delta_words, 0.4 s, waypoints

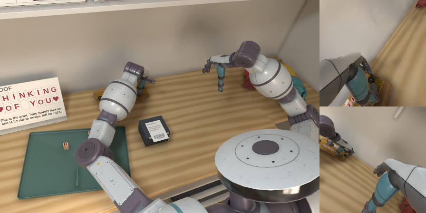R 356 772 950, 0 100 0, -39 0 92, 119, tips 21 -14 152, 30 130 154, 6 130 155. L 17 990 1076, 2 100 7, -20 7 -98, 21, tips 24 -29 133, 25 -86 135, 9 -55 90. Base. Camera 1018, 9 72 69, 99 -12 0

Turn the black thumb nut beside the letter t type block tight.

R right 0i500500500m500500500 L right 2 up 2 ccw 11 open 1t500500500i499500499m500500502 B500500500
